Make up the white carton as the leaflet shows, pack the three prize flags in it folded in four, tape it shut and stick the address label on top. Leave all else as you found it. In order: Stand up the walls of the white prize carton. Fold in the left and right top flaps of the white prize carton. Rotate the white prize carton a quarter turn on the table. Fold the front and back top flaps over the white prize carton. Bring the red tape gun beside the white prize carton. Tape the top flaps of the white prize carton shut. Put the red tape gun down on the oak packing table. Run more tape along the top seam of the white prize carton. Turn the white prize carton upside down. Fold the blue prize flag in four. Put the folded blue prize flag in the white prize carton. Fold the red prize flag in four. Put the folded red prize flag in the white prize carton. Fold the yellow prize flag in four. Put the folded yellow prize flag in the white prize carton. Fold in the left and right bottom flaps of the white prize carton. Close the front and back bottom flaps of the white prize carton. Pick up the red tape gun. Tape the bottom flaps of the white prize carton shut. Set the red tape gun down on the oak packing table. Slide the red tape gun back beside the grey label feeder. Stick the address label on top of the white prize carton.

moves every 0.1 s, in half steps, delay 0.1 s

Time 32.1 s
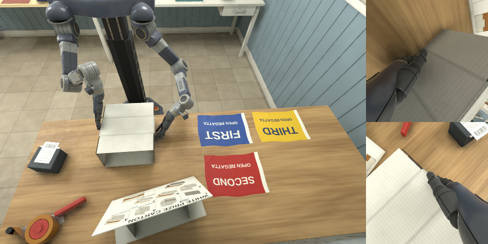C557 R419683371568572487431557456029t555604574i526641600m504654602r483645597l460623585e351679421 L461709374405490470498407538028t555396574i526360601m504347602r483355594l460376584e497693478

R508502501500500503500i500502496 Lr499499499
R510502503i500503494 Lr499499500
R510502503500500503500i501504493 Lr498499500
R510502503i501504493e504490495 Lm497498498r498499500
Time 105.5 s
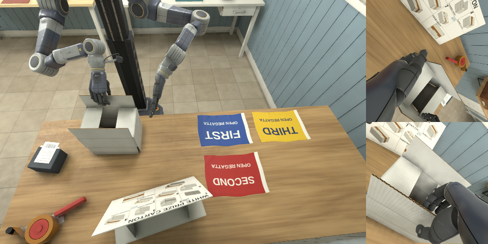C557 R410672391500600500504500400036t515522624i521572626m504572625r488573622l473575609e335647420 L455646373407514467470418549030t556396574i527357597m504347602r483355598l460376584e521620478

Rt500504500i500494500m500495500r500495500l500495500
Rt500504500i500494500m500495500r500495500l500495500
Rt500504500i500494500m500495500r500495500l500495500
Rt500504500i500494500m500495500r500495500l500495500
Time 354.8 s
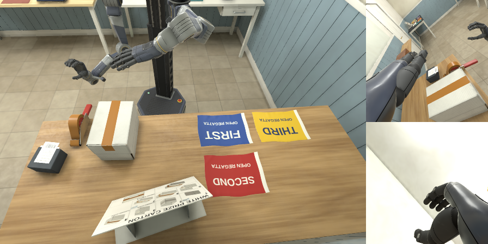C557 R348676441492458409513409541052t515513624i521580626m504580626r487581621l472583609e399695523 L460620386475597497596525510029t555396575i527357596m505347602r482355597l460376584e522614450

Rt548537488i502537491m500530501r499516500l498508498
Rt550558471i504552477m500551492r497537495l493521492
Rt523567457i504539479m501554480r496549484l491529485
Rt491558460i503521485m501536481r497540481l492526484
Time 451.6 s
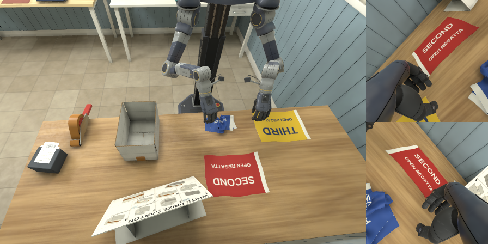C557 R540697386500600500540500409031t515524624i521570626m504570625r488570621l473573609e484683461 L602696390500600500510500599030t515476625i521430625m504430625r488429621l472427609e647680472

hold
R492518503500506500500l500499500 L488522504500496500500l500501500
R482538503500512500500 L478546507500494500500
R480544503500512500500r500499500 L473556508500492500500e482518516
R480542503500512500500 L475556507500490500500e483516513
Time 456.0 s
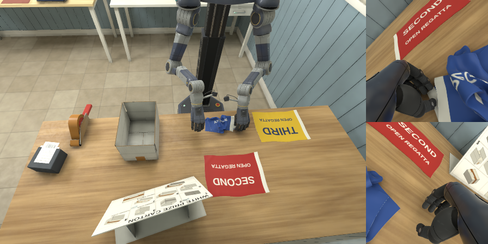C557 R528722386500600500516500401031t515524624i521570626m504570625r488570621l472572609e488693478 L588733393500600500494500600014t515469625i521440625m504441625r488440622l472439609e634691481

Lt500493499i500505500m500505500r500505500l500505500
Lt500494500i500505500m500505500r500505500l500505500
Lt501495500i500506500m500505500r500505500l500505500
L500504503t500494500i500506500m500505500r500505500l500505500
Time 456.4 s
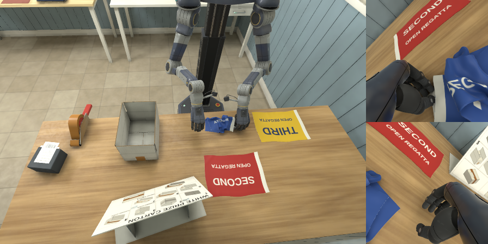C557 R528722386500600500516500401031t515524624i521570626m504570625r488570621l472572609e488693478 L588733392500600500494500600003t515463625i521444626m504447626r488446622l472445609e634691481

Lt500492500i500508499m500506500r500505500l500505500
L500504503t500494498i500505498m500502499r500505500
Lt501487496i499507498m500504498r500503500
Lt502482494i499507497m500506497
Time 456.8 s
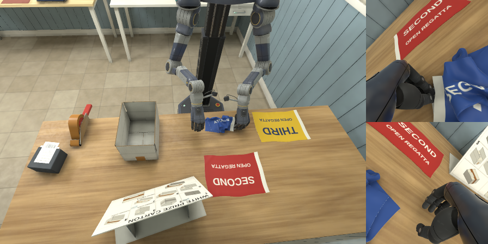C557 R528722386500600500516500401031t515524624i521570626m504570625r488570621l472572609e488693478 L588733393500600500494500600000t514461626i521452625m504449626r488452622l472451609e634691481

Lt502481493i499507497
Lm501506497
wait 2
L500502503
hold
R504500502 L502498503
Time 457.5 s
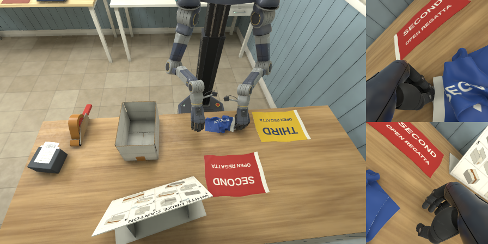C557 R528722386500600500516500401031t515524624i521570626m504570625r488570621l472572609e488693478 L588733392500600500494500600000t514458625i521450625m504450626r488453622l472451609e634691481

R517506502500504500500 L512486503
R528512504500506500500 L522474503
R534512505500506500500 L530474503
R534512505500506500500 L534480502
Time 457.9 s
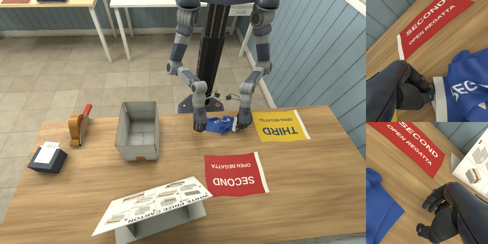C557 R533724386500600500513500401031t515524624i521570626m504570625r488570621l472572609e489693477 L591730393500600500494500600000t514457625i521450625m504450626r488453622l472451609e635691482

R532512506500506500500 L536486501
R534512505500504500500 L538490501
R534512505500504500500 L538492501
R528510504498506501500 L533494500
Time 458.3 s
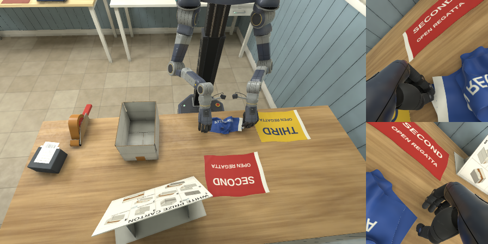C557 R540727387500600501509501400031t515524624i521570626m504570625r488570621l472572609e492693475 L600727392500600500494500600000t514457625i521450625m504450626r488453622l472451609e637691485

L518496501
R502500503
hold
hold
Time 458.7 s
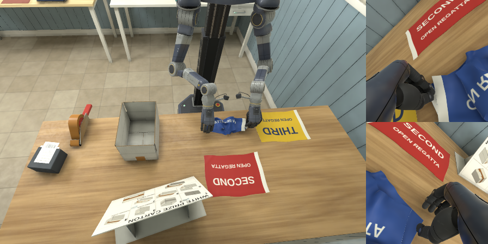C557 R543728387500600500507500400031t515524624i521570626m504570625r488570621l472572609e493693474 L603726392500600500494500600000t514457625i521450625m504450626r488453622l472451609e639691487

hold
hold
R501510502
R500520503
R500524503
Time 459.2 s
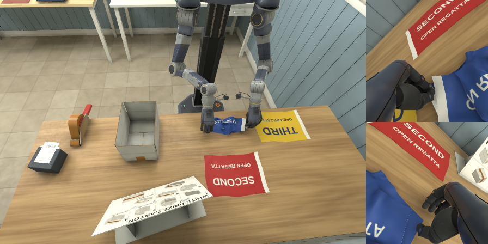C557 R543729387500600500507500400031t515524624i521570626m504570625r488570621l472572609e493693474 L603726392500600500494500600000t514457625i521450625m504450626r488453622l472451609e639691487

R498522501
R500514503
hold
hold
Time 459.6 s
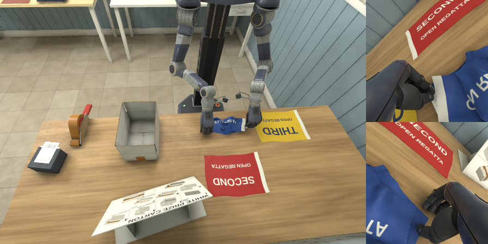C557 R543733387500600500507500400031t515524624i521569626m504570625r488570621l472572609e494694476 L603726392500600500494500600000t514457625i521450625m504450626r488453622l472451609e639691487

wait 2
R498502501
hold
Rt500504501i500494500m500496501r500495500l500495500
R500502503
Rt500505500i500494500m500495500r500495500l500495500
Rt500507500i500494500m500494500r500495500l500495500
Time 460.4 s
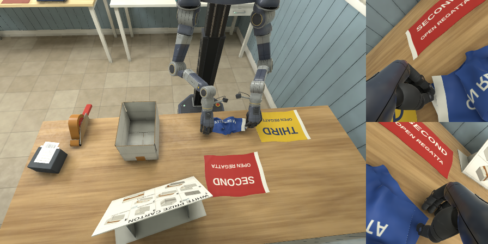C557 R543733387500600500507500400026t515525625i521565626m504567626r488566621l472568609e494694476 L603726392500600500494500600000t514457625i521450625m504450626r488453622l472451609e639691486

R498502501t500507500i500494500m500494500r500495500l500495500
Rt500507500i500494500m500495500r500495500l500494500
Rt500508499i500493499m500494499r500495500l500494500
Rt501508499i500493499m500494499r500495500l500494500
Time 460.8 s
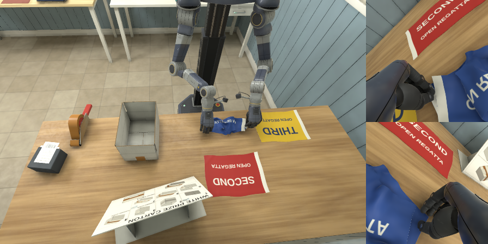C557 R543733388500600500507500400013t514531625i521558626m504560626r488560622l472562609e494694476 L603726392500600500494500600000t514457625i521450625m504450626r488453622l472451609e639691486

Rt501507499i500494500m500495500r500495500l500494500
Rt500506500i500495500m500496500r500495500l500494500
Ri500494498m500495500r500495500l501494500
Rt500502499i500494498m500495500r500495500l501495500
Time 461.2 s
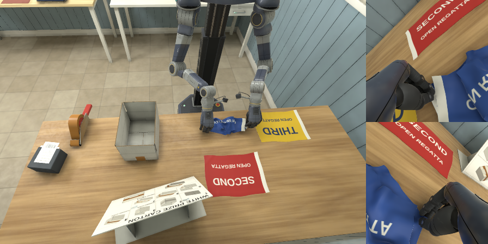C557 R543733387500600500507500400002t515537625i521553626m504554625r488554622l472554610e494694476 L603726392500600500494500600000t514457625i521450625m504450626r488453622l472451609e639691486

Rm500494500r500495500
Rt501505498i499499499m500498499
Rt501512497i499497499m500499498
R500504503t502517495i499495498m501498498
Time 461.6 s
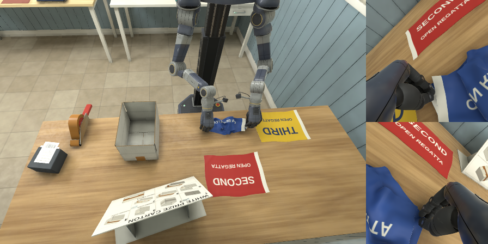C557 R543733387500600500507500400000t515536625i521549625m504550626r487548622l473549610e494694476 L603726392500600500494500600000t514457625i521450625m504450626r488453622l472451609e639691486

Rt502519494i499492497m501496498
hold
hold
hold
R491484504 L501480504e510494493
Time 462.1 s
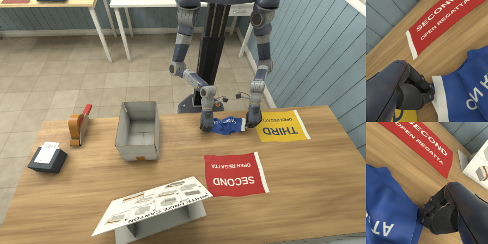C557 R543733387500600500507500400000t514539625i521551626m504552626r488547622l473549610e494694476 L603726392500600500494500600000t514457625i521450625m504450626r488453622l472451609e639691486

R482462506 L502462506e513490490
R480452503 L502454506e512490489
R481450505 L503454508
R482450506502500499500 L503454508
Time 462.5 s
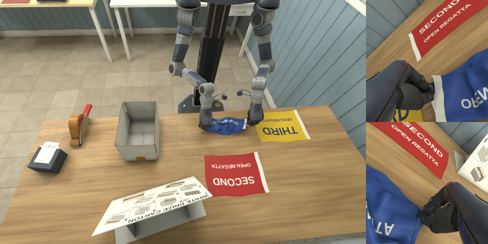C557 R540727388500600500507500400000t514543624i521549625m504552626r488547622l473549610e493693476 L604720393500600500494500600000t514457625i521450625m504450626r488453622l472451609e640690485

R481450505 L503454508
R482450503 L502456509497500500500
R485450507 L500456510493500500500
R489450508496500501500 L501456512492498499500
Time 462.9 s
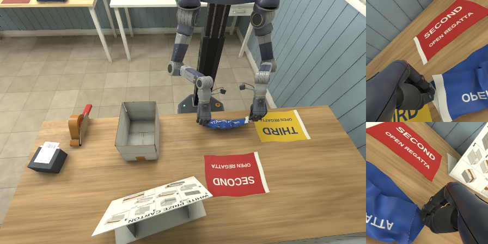C557 R536716389500600501507501400000t514543624i521550625m504552626r488547622l473549610e491692474 L604710394500600499494501600000t514457624i521450625m504450626r488453622l472451609e642688483

R493450510492500499500 L501456512492500499500
R494450512492500499500 L500456510493500500500e511492494
R497450512492500499500 L498456511493500500500e511490492
R498450511492500499500 L498458511492500499500e508492491
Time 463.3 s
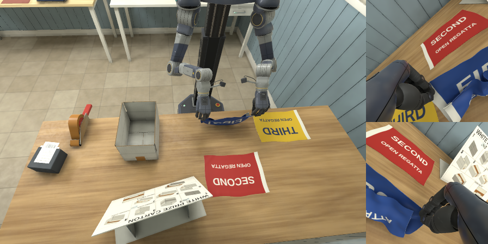C557 R534705391501600496507496400000t514543624i521550625m504552626r488547622l473549610e490692474 L604700396500600493493507599000t514457624i521450625m504450626r488453622l472451609e643688483

R500450513492500499500 L500456513493500498500
R500448513490500500500 L500456513494500499500
R498448514490500500500e491490484 L498456511493500500500
R497450512492500499500 L498456511492500499500
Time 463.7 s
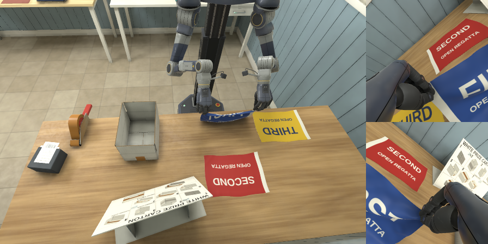C557 R534693393501599488507488401000t514543624i521550625m504552626r488547622l473549610e490691473 L604690398501599487493513599000t514457624i521450625m504450626r488453622l472451609e645686481

R497450512492500499500 L500456510492500499500
R500450513492500499500 L500456510492500499500
R500450513493500500500 L500456513493500500500
R498450514491500502500 L500456513493500500500
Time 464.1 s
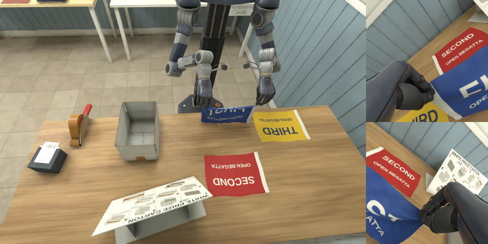C557 R534682395502598482506482402000t514543624i521550625m504552626r488547622l473549610e488689469 L604681400501598481493519598000t514457624i521450625m504450626r488453622l472451609e646684479

R497454512490500500500 L500460510492500499500
R498472507 L500476507
R500490503 L499492506
hold
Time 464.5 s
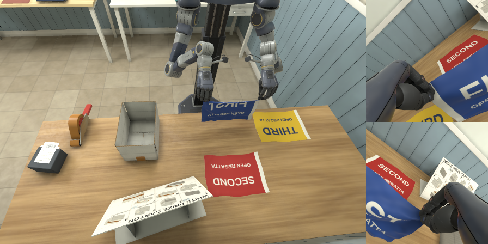C557 R534673397502597476506476403000t514543624i521550625m504552626r488547622l473549610e488687465 L605673402502597476493525597000t514457624i521450625m504450626r488453622l472451609e647683476

hold
hold
hold
hold
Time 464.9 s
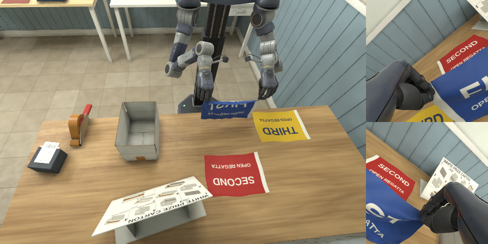C557 R534673396502597476506476403000t514543624i521550625m504552626r488547622l473549610e488687465 L604673402502597476493524597000t514457624i521450625m504450626r488453622l472451609e647682476

hold
L498498501
hold
hold
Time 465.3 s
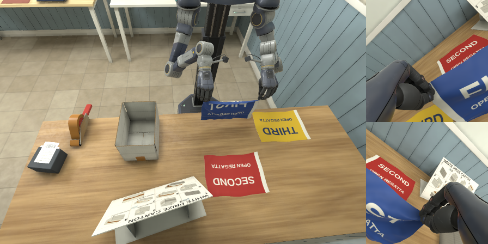C557 R534673397502597476507476403000t514543624i521550625m504552626r488547622l473549610e488687465 L604673402502597476493524597000t514457624i521450625m504450626r488453622l472451609e647682476

hold
hold
hold
hold
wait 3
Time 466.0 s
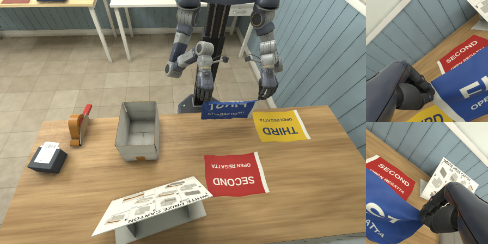C557 R534673396502597476507476403000t514543624i521550625m504552626r488547622l473549610e488687465 L604673402502597476493524597000t514457624i521450625m504450626r488453622l472451609e647682476

hold
hold
hold
hold
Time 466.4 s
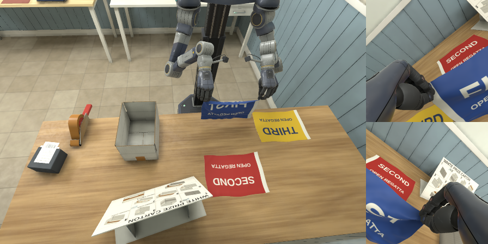C557 R534673396502597476507476403000t514543624i521550626m504552626r488547622l473549610e488687465 L604673402502597476493524597000t514457624i521450625m504450626r488453622l472451609e647682476

hold
hold
hold
hold
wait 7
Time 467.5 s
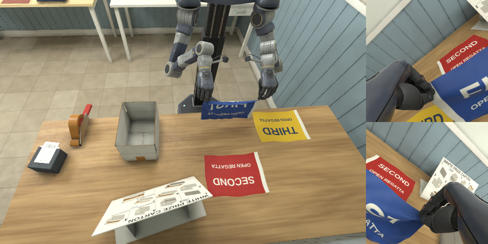C557 R534673396502597476507476403000t514543624i521550625m504552626r488547622l473549610e488687465 L604673402502597476493524597000t514457624i521450625m504450626r488453622l472451609e647682476

hold
hold
hold
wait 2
R497506525 L498506527e502508516
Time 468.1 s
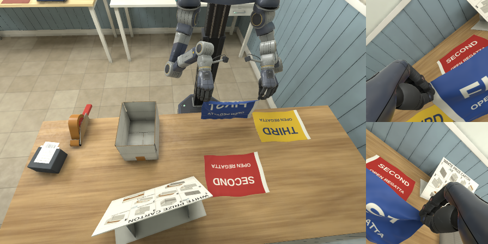C557 R534673396502597476507476403000t514543624i521550626m504552626r488547622l473549610e488687465 L604673402502597476493524597000t514457624i521450625m504450626r488453622l472451609e647682476

R495514546 L496516548e498520537
R494522552 L496522551500500500500
R497530542503500500500 L496528541503500500500
R498540514506500501500 L498538514506500501500
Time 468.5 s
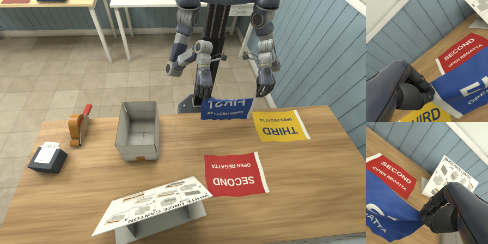C557 R533676404502597476507476403000t514543624i521550625m504552626r488547622l473549610e489691473 L604676409501597476493524597000t514457624i521450625m504450626r488453622l472451609e646686483

R500546487507500500500 L500546487507500500500
R500546470506500501500 L503548470507500500500
R502542463506500501500e496498501 L503542465506500501500
R503538465e492494493 L503538465504500499500
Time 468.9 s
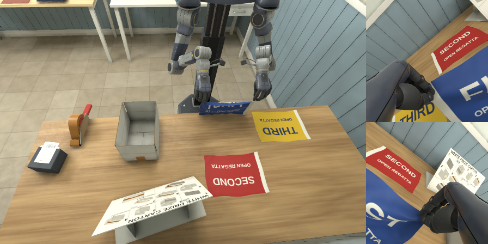C557 R533686403502598480507480402000t514543624i521550626m504552626r488547622l473549610e491694480 L604686408501598480493520598000t514457624i521450625m504450626r488453622l472451609e643690489

R503536465503500500500 L502538466503500500500
R502536463504500499500 L502538463503500500500
R502538463504500499500 L504536462503500500500
R502538463503500500500 L502536463503500500500
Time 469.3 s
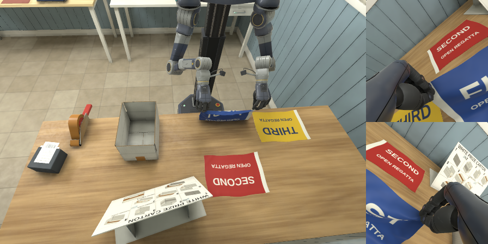C557 R534695394501599484507484401000t514543624i521550626m504552626r488547622l473549610e490693477 L604695400501599484493516598000t514457624i521450625m504450626r488453622l472451609e643690487

R502538463503500500500 L502538463504500502500e507490480
R502536463503500500500 L502538463504500502500
R502536463503500500500 L502536463504500499500
R502538463504500499500 L502536463
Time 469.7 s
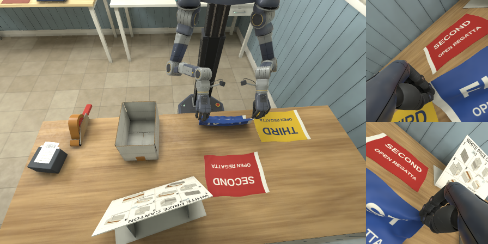C557 R534704386501599488507488401000t514543624i521551626m504552626r488547622l473549610e489692474 L605703391500599487493513599000t514457624i521450625m504450626r488453622l472451609e643688483

R502538463 L502538463503500500500
R503536465503500500500 L502538463503500500500
R502536463503500500500 L504536462503500500500
R504538462503500500500 L504536462503500500500
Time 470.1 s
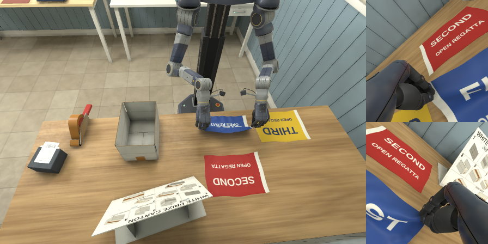C557 R535713377501600491507491401000t514543624i521551626m504552626r488547622l473549610e490690469 L605712382501600491493509599000t514457624i521450625m504450626r488453622l472451609e643686478

R502538463503500500500 L503538465503500500500
R502536463504500499500 L502536463503500500500
R502536463504500499500 L502536463503500500500e495478466
R502536463503500500500 L504536462503500500500
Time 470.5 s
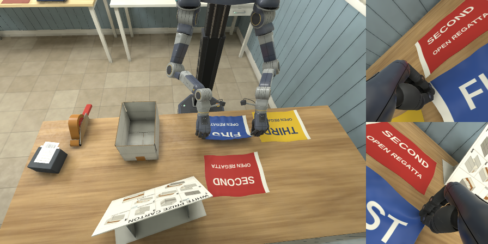C557 R535721368501600495507495400000t514544624i521551626m504552626r488547622l473549610e491686463 L606721373500600494493506600000t514457624i521450625m504450626r488453622l472451609e641683472

R502534460504500502500 L505534461506500501500
R503530458506500501500 L503530458506500501500
R503524458504500499500 L503524458506500501500
R502514476503500500500t502506497i500498498m500500498r499505500l499505500 L501514474t502492497i500503499m500500499r499495500l499495501
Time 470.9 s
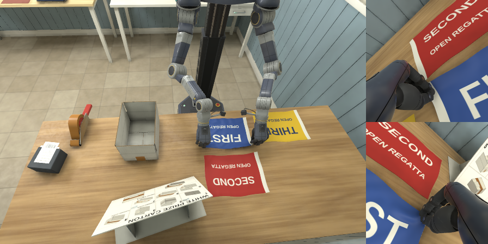C557 R536730359500600499507499400000t514544624i521551626m504552626r488547622l473549610e495681454 L607729364500600499493501600000t514457624i521450625m504450626r488453622l472451609e638677463

R501502494t501493500i500508500m500508499r500510500l498512501 Lt502506500i500491501m500490500r500490500l499488501
Rt501484501i500510499m500512499r499522502l499518500 Lt501516500i500489499m500489498r499478502l500480501
Rt500482502i500513501m500513500r500516500l500515500 Lt501518500i500485499m500485499r500484501l501485500
Rt500488501i500510501r501508499l501508499 Lt500512500m500490500r500492499l501493499
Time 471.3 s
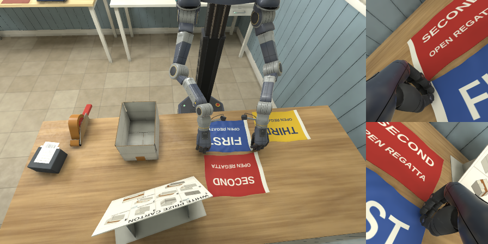C557 R536731355500600501507501400006t515538624i521557625m504560625r487558622l471560610e497678451 L607731360500600500493500600004t515462624i521444626m504442625r487442622l471439610e637675460

Ri500506500m500503500r501502499l501504499 Lr501498498l501498499
Rt500499500
Lr500499500
hold
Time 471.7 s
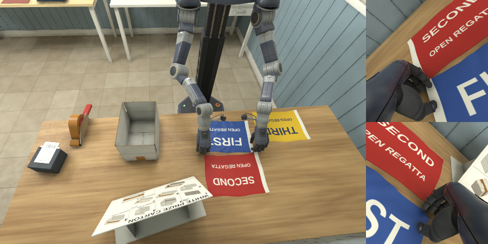C557 R536732355500600500507500400026t515526625i521567625m504567625r488567622l472569609e497678451 L607731360500600500493500600026t515474624i521433625m504433625r488433621l472431610e637675460

R500494503 L500492503t500499500
R499472506e489494496 L500470507
R498446511500498500500 L500448513500502500500
R497440525500490500500 L498442524500510500500
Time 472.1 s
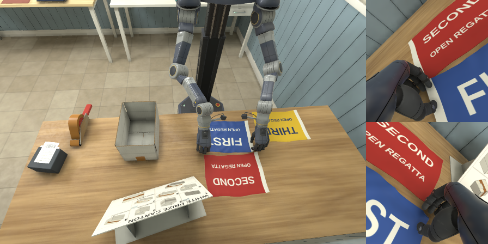C557 R537729356500600500507500400026t515526625i521567625m504567625r488568622l472570609e495678451 L607728361500600500493500600026t515474624i521433625m504432625r487432621l472431609e637675460

R498446537500484500500 L497446535500516500500
R497450542500484500500 L497450542500518500500e529500518
R497450542500482500500 L497450542500518500500
R496450541502482499500 L497450542502518499500
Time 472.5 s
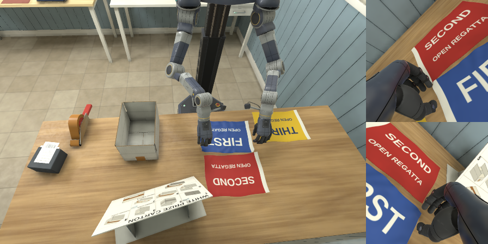C557 R536717362500600500517500401026t515526625i521567625m504567625r488568622l472570609e490680454 L606716367500600499503501600026t515473624i521433625m504432625r487432621l472431609e643676464

R494452542502482499500 L496452544503518500500
R494450542500482500500 L497452542501516502500
R497450542500484500500 L497450542500516500500
R497450542503484500500 L497450542502518499500
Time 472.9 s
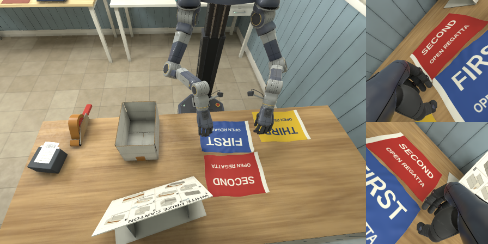C557 R535704373500600499532499405026t515526625i521567625m504567625r488568622l472570609e485682459 L606704378500600499518501598026t515473624i521433625m504432625r487432621l472431609e649676469

R498454540503484500500e482492499 L498454540502516499500
R498472524500490500500e486492498 L498472524500510500500
R499490508500496500500 L499490508
hold
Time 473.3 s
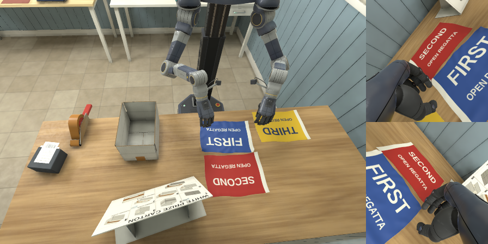C557 R535697379500600500540500408026t515526625i521567625m504567625r488568622l472570609e483681459 L605696384500600499527501596026t515473624i521433625m504432625r487432621l472431609e651676471

hold
L500500503 B501500500
B507496500
B518488500
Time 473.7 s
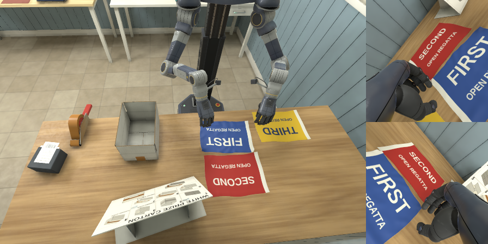C557 R535697379500600500541500409026t515526625i521567625m504567625r488568622l472570609e483681459 L605696384500600500528500596026t515473624i521433625m504432625r487432621l472431609e651676470

B530479500
B539473500
B544470500
B542471500
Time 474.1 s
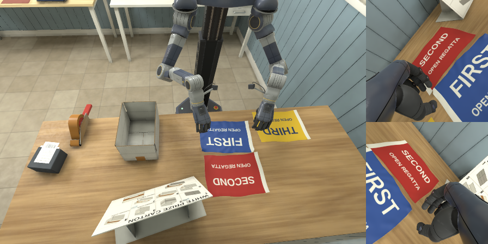C557 R528696367500600500540500409026t515526625i521567625m504567625r488568622l472570609e475680446 L598696372500600499527501596026t515473624i521433625m504432625r487432621l472431609e644675458

B536475500
B527482500
B515490500
hold
